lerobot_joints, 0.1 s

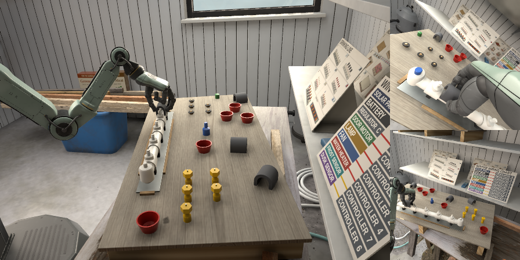R joints -10 31 107 -15 -101 17, 701 72 807, 3 0 -100, 97 -25 3, 35, tips 20 28 148, 31 81 150, 8 82 149, -14 51 67. Torso joints 424. Base. Camera 587 -1098 1264, 19 88 -44, 97 -24 -7
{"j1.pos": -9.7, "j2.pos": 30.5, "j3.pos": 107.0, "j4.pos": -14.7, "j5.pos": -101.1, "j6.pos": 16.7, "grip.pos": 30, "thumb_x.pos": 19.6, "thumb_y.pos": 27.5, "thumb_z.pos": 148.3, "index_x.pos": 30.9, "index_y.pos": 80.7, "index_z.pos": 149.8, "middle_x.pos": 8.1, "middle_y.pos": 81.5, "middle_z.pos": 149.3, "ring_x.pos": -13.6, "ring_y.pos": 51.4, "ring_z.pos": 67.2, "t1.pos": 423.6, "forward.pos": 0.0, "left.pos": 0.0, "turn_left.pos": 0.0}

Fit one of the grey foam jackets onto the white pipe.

{"j1.pos": -9.7, "j2.pos": 29.6, "j3.pos": 106.4, "j4.pos": -14.6, "j5.pos": -99.6, "j6.pos": 17.1, "grip.pos": 17, "thumb_x.pos": 20.8, "thumb_y.pos": 38.9, "thumb_z.pos": 146.2, "index_x.pos": 30.0, "index_y.pos": 74.1, "index_z.pos": 148.1, "middle_x.pos": 7.7, "middle_y.pos": 77.1, "middle_z.pos": 147.9, "ring_x.pos": -13.6, "ring_y.pos": 50.5, "ring_z.pos": 67.7, "t1.pos": 423.6, "forward.pos": -0.1, "left.pos": 0.0, "turn_left.pos": 0.0}
